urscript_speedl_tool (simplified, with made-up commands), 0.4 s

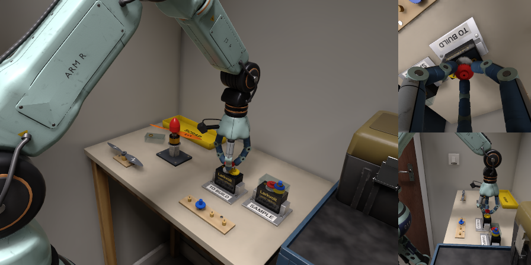R 111 422 682, 0 100 1, 23 -1 97, 24, tips 0 -20 146, 17 10 147, -17 10 146. Base. Camera 510, 2 44 90, 100 -5 0

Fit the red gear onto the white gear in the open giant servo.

speedl(in_tool([0.000, 0.000, 0.013, 0.00, 0.00, 0.00]), a=5)
rq_move(240)
set_thumb([0.000, 0.000, 0.000])
set_index([0.000, 0.000, 0.000])
set_middle([0.000, 0.000, 0.000])
set_base([0.000, 0.000, 0.000])
